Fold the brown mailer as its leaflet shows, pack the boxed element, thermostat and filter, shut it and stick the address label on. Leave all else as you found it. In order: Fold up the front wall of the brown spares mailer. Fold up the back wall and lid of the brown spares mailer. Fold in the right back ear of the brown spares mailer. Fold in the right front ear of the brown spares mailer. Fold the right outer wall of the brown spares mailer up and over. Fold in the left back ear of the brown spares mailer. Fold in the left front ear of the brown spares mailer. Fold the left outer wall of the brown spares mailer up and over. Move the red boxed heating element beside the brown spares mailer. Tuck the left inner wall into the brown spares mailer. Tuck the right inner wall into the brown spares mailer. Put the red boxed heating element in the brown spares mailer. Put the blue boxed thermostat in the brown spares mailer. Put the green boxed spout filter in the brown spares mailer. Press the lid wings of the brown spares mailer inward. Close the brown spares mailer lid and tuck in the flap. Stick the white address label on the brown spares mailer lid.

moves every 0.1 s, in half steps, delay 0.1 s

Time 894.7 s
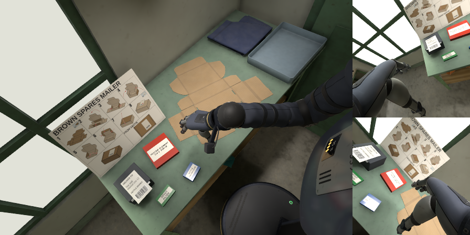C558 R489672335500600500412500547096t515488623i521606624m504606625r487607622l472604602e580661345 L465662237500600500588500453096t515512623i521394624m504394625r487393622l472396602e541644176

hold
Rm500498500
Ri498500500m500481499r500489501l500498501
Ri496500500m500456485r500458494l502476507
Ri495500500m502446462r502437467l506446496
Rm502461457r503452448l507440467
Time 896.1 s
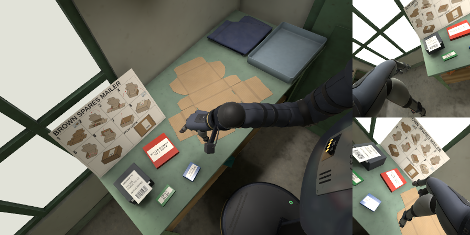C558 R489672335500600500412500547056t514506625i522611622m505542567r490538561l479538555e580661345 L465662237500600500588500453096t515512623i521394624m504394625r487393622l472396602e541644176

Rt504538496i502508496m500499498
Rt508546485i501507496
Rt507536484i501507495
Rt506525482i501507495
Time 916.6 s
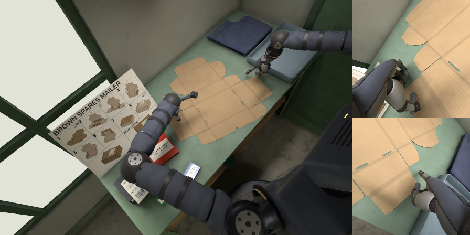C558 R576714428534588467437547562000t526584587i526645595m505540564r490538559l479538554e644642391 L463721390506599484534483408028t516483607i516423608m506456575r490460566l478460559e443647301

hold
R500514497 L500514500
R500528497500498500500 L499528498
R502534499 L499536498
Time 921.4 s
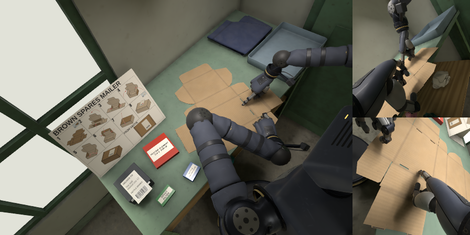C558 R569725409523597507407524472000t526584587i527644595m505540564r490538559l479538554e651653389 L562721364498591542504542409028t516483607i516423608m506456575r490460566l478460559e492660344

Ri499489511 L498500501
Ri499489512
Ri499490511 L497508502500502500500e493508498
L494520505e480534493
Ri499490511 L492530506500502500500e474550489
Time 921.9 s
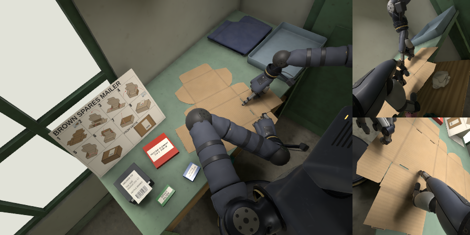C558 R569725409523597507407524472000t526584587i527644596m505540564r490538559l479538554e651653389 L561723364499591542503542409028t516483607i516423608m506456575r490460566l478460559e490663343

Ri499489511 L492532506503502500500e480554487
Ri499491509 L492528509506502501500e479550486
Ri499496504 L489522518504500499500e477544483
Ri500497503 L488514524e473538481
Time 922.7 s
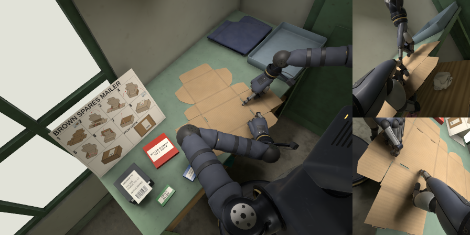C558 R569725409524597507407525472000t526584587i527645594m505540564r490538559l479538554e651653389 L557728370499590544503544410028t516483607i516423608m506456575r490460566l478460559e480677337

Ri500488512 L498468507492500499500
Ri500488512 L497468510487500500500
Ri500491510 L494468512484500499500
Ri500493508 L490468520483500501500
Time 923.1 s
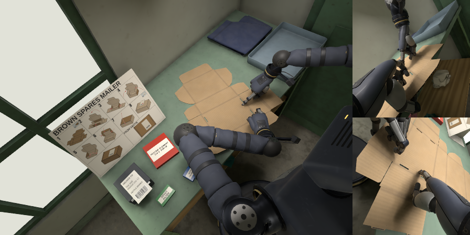C558 R569725409523597507407524472000t526584587i527644595m505540564r490538559l479538554e651653389 L557722371499593537503537407030t516484607i516423608m506456575r490460566l478460559e478672337

Ri500494507 L486466531477500500500e479458496
L481468542474500499500
Ri502494508 L480474546476500498500
Ri503494508 L478482547479500499500
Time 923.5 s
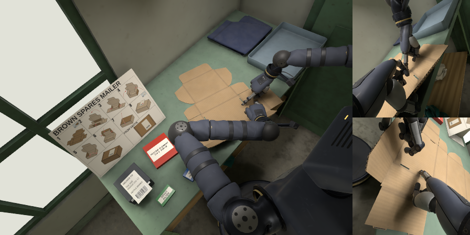C558 R569725409523597507407524472000t526584587i526645594m505540564r490538559l479538554e651653389 L554716377499597523503523403030t516485607i516423608m506456575r490460566l478460559e475666336

Ri504491510 L476488548486500498500t499498499
Ri505492509 L476494548492500499500
Ri506497503 L474502548t499497498e491488494
Ri506503495 L475510547
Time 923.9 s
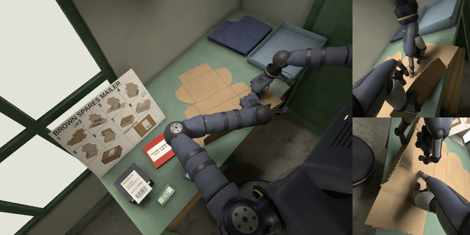C558 R569725409523597507407524473000t526584587i527644596m505540564r490538559l479538554e651653389 L549715386500599514503514401030t517485607i516423608m506456575r490460566l478460559e471663334

Ri506505493 L476520544
Ri506505493 L487514522
Ri505504493 L505496486
Ri503501497 L520488457497500500500
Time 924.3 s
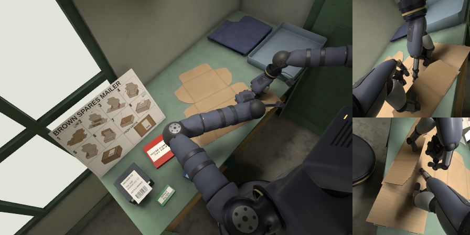C558 R570726410525597507407526473000t526584587i531651585m505540564r490538559l479538554e651653389 L547716390500599514503514401027t516482606i516423608m506456575r490460566l478460559e471663334

Ri499496506 L529494445496500501500
Ri495488516 L513502448493492500500t499501500
Ri494488515 L483504455492480499500e499498498
Ri493488515 L460502460492472499500t499502500e486494491
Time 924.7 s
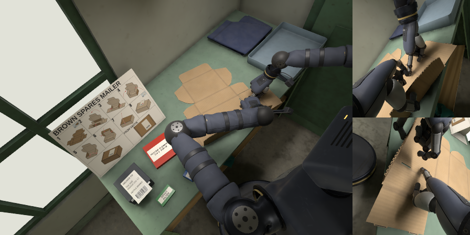C558 R570726409525596508408527472000t526584587i528650587m505540564r490538559l479538554e650653390 L550715380500600510507510401027t515482606i516423608m506456575r490460566l478460559e472664335

Ri494488514 L453502461492468499500e478494487
Ri496490512 L454502462493468498500e483490488
Ri498491511 L455502464492468499500t501501500e480494487
Ri500492510 L454500462492468499500e482500486
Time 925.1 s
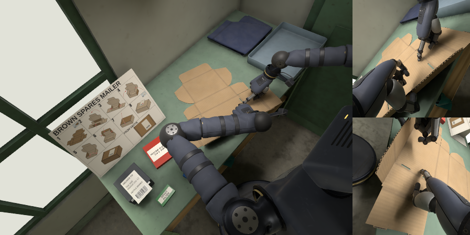C558 R569725409525597508408526471000t526584587i525648591m505540564r490538559l479538554e650653390 L539715370500600504533504406028t515483607i516423608m506456575r490460566l478460559e467662331

Ri502492510 L454500462492468499500e482494486
Ri503492511 L464500472494476499500e490486490
Ri503491511 L483500488496488501500
Ri502487515
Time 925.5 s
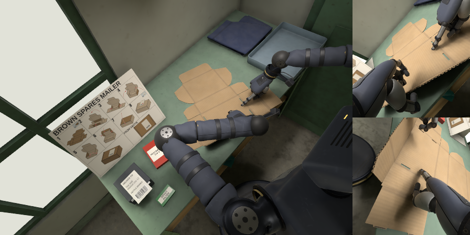C558 R569725409524597508407525472000t526584587i528647592m505540564r490538559l479538554e651652390 L532715364500600500548500413029t516483607i516423608m506456575r490460566l478460559e464660329

Ri501490512
Ri501495506 L500500503500500500500
Ri500500501 Lt500500501i500499502
Ri499503496 Lt501504508i500493510m499499511r500501505l501501501
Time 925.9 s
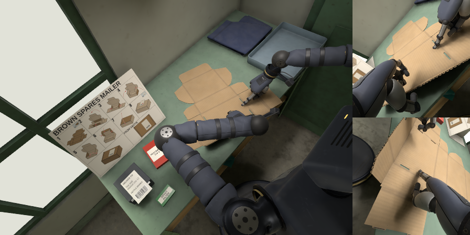C558 R569725409524597507407525472000t526584587i528647593m505540564r490538559l479538554e651653390 L532715364500600500549500413029t516483607i516422608m506456575r490460566l478460559e464660329

Ri499505492 Lt503513515i502483516m499491531r499499525l502503513
Ri499504494 Lt498523515i504478513m498462546r497474550l499491538
Ri499501497 Lt499523508i505485506m499441536r497443548l493459546
Ri499499502 Lt498513501i502494501m499450516r499444526l492436526
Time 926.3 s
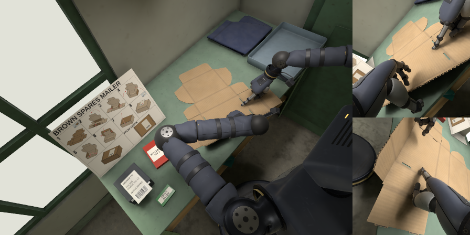C558 R570726409525596508408526472000t526584587i527652585m505540564r490538559l479538554e651653389 L532715364500600500549500413071t516503625i519400625m505433619r488448609l479459590e464660329

Ri499495507 Lt499506499i502496499m500476501r500465504l493449504
Ri500493511 Li501497499m500492499r500482498l500477495
Ri500488516 Ll501493497
L497504502492500496500t500492501i500505501m500505500r500503499l501502501
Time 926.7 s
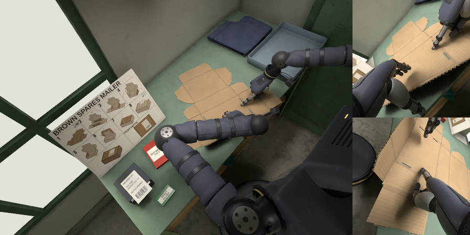C558 R569726409525596508408526472000t526584587i527650589m505540564r490538559l479538554e650652390 L532715364500600500549500413096t515512623i521395625m504395625r487395622l472399604e464660329

Ri500488515 L495510506480500490500t500490502i500505501m500505500r500504500l500504502
Ri501492510 L493514510473500485500t500491501i500503500m500505500r500504500
Ri502495506 L491512512469500483500t500494500m500505500r500505500l500504502
Ri502499502 L493508510476502485500t500496500r500504500
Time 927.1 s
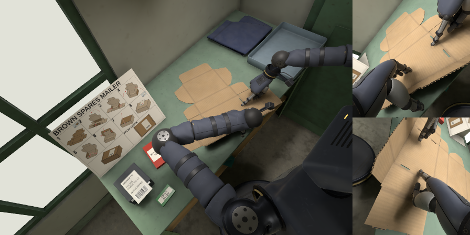C558 R569725409524597507407525472000t526584587i528646593m505540564r490538559l479538554e650652390 L531717365510598482548480414083t515501624i521405627m504401625r487401622l472403606e461663326

Ri501501498 L496504505t500495500i500496498m500505500r500504500l500503501
Ri500503496 L501502502497500500500t500495500i500496498m500505500r500505500l500504502
Ri500502496 L500500500t500495500i500495498m500505500l500502501
Ri499501498 L498500501500500500500t500495500i500491498m500505500r500505500l500509502
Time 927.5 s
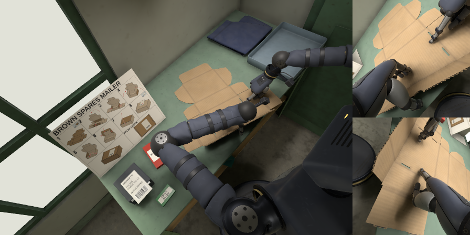C558 R570726409525597507408526472000t526584587i528650587m505540564r490538559l479538554e651653390 L531718365512597477546474415075t515496624i521405627m504407625r487407622l472407608e460664326

Ri499498503 Lt500495500m500505500r500505500l500508501
Ri499496506 Lt500496500m500505500r500505500
Ri499495508 L500500500t500496500m500505500r500505500l500504500
Ri500494509 Lt500496500m500505500r500505500l500505500
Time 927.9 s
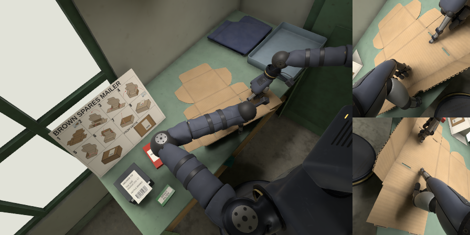C558 R570726409525596508408526472000t526584587i527650588m505540564r490538559l479538554e650653390 L530717365512597477546474415069t515490624i521398625m504414625r488414622l472417609e460664325

R503508500i500493509 Lt500501500m500505500r500505500l500505500
Ri501492511 Lm500505500r500505500l500504500
Ri501489513 Lm500505500r500505500l500505500
Ri501487515 Lm500505500r500505500l500505500
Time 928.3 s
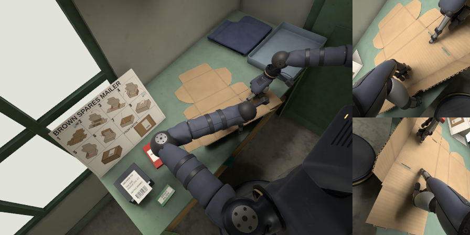C558 R569726409525597508408526472000t526584587i527649589m505540564r490538559l479538554e650652390 L530717365512597477546474415067t515490624i521398625m504420625r488419622l472422609e460664325

Ri500487515 L500502500m500505500r500505500l500505500
Ri500487515 Lm500505500r500505500l501505500
Ri499487515 L501504502m500505500r500505500l501505500
Lm500505500r500505500l500505500
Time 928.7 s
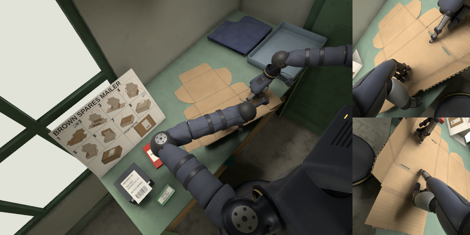C558 R569725409524597507407525472000t526584587i528647592m505540564r490538559l479538554e650652390 L530718365512597477546474415063t515491624i521398625m504427625r488426622l473430609e460664325

Ri498487515 Lm500505500r500505500l500505500
Ri498488514 L500502503m499505500r500505500l500505500
Ri498490511 L500504503m499505500r500505500l500505500
Ri499494507 Lm500505500r500505500l500505500
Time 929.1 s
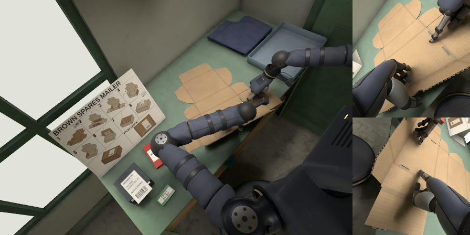C558 R569725409524597507407525472000t526584587i527646594m505540564r490538559l479538554e650652390 L530718365512597477546474415061t515491624i521398625m504433625r488432622l472436609e460664325

Ri500498502 L500504500m500505500r500505500l500505500
Ri501502497 Lm500506500r500505500l500506500
Ri502505493 L501504502m500506500r500505500l500506500
Ri503505493 Lm500506500r500505500l500506500
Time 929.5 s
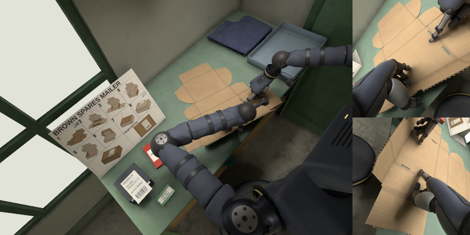C558 R569726409525597507408526472000t526584587i527649589m505540564r490538559l479538554e651653389 L530719365512597477546474415057t515492624i521398625m504441626r488439622l472444609e460664325

Ri503503494 Lm500506500r500506500
Ri502498502 Lm500506500r500506500
Ri500490514 Lt500496500i500499500m500501500r499497500l499494501
Ri500488516 Lt501486499i500504501m500501498r500481500l501476500
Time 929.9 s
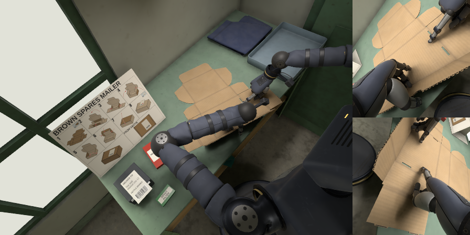C558 R570726409526596508408527472000t526584587i528651585m505540564r490538559l479538554e650652390 L531719365512597477546474415054t515491624i521397625m504447626r487445622l472446610e460664326

Ri499488515 Lt502472496i500512503m501504497
Ri499488515 L498502504t503462490i500519503m501508495
Li500517502m501511494
Ri498490513 L498504504t502479492i500515499m501517494r500502500l500503500
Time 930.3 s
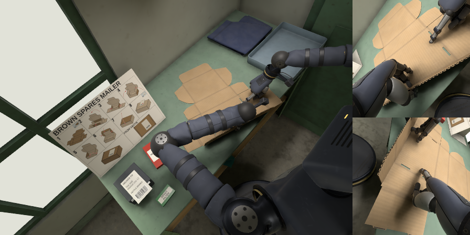C558 R569725409525597508408526472000t526584587i528648591m505540564r490538559l479538554e650652390 L530719366512597478546475415017t517464620i521416629m505446624r488426622l473424609e460664325

Ri498488514 L498504507t501483494i500511498m501518493r500507500l500507500
Ri498487515 Lt502482493i500508497m501520492r500508500l500508500
Lt503472489i500512495r500513500l500513500
Ri498487515 Lr500512500l500513500
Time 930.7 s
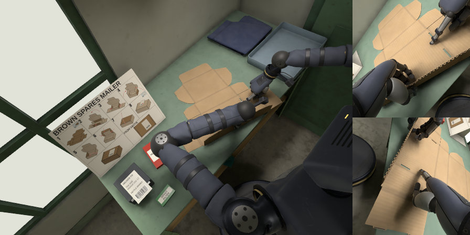C558 R569725409524597508408525472000t526584587i527647592m505540564r490538559l479538554e650652390 L530718367512597478546475415010t516463621i521429626m504449627r488434622l473432610e460664325

Ri498487514 L500508500m502519489
Ri499488513 Li500501500m501522487r500504499
Ri500489512 Lt502476489
Ri501489512 Lt503475488i500501500r500502500l500502500
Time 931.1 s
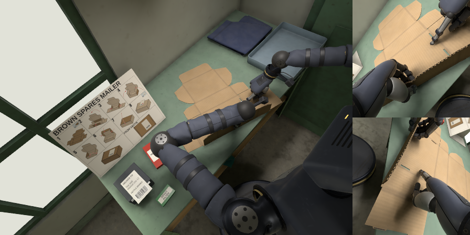C558 R569725409524597507407525472000t526584587i527647593m505540564r490538559l479538554e650653390 L530718367512597478546475415003t516460622i520436623m504447628r487445622l473443610e460664325

Ri501488513
Ri501487514 Lt503474487m502524485r500504500
Lr501507497l500501500
Ri500486514
hold
Ri499486514
Ri498486514
Li500501500m503525485r501505498
Ri498486514
hold
Lt503474488m500492500
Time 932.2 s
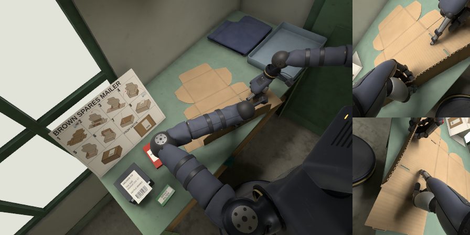C558 R569725409524597507407525472000t526584587i527646594m505540564r490538559l479538554e650653390 L530718367512597478545475414002t516460622i520438623m503447628r488446622l472445610e460664325

hold
Lm500486504
Lt502479490m500483505r501510496l501502499
Ri500486514 Lt502480490m499483504r501512495l501503499
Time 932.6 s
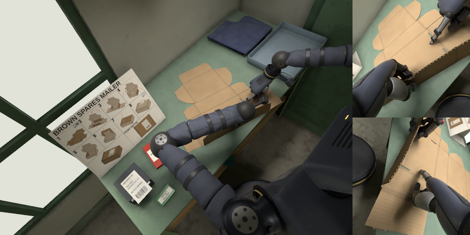C558 R569725409524597508407525472000t526584587i526646594m505540564r490538559l479538554e650652390 L530718367512597478545475414004t516455621i520438623m503434630r488442623l472443610e460664325

Ri501486514 Lm499482502
Lm499482501l500503499
Ri501486514 Lm499482500
Ri501486514 Lm499484498
